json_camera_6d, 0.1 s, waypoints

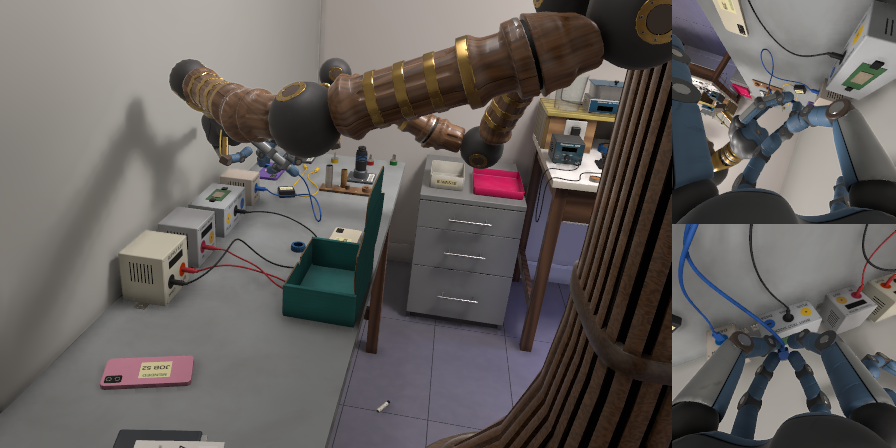R -172 -154 1529, -60 78 14, -68 -41 -60, 19, tips 0 -18 179, 21 0 179, 2 20 179, -21 -1 180. L -193 -187 1416, 33 34 88, -61 79 -7, 19, tips 0 20 163, 146 0 158, 0 -19 163, -146 0 157. Base. Camera 1465, 5 -91 -42
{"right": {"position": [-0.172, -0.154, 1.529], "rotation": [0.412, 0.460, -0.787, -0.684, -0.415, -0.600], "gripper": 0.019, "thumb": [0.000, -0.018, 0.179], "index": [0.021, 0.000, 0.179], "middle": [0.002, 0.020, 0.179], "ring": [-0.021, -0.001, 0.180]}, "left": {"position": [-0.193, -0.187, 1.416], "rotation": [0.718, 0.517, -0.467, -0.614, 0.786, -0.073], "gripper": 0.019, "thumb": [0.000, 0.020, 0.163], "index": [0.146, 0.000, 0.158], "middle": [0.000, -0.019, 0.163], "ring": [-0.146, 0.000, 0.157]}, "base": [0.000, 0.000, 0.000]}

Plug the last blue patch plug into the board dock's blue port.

{"right": {"position": [-0.183, -0.146, 1.531], "rotation": [0.397, 0.531, -0.749, -0.705, -0.346, -0.619], "gripper": 0.004, "thumb": [0.000, -0.018, 0.180], "index": [0.021, 0.000, 0.179], "middle": [-0.002, 0.015, 0.177], "ring": [-0.015, 0.004, 0.176]}, "left": {"position": [-0.193, -0.188, 1.419], "rotation": [0.712, 0.525, -0.467, -0.623, 0.778, -0.075], "gripper": 0.019, "thumb": [0.000, 0.020, 0.163], "index": [0.146, 0.000, 0.158], "middle": [0.000, -0.019, 0.162], "ring": [-0.146, 0.000, 0.157]}, "base": [0.000, 0.000, 0.000]}
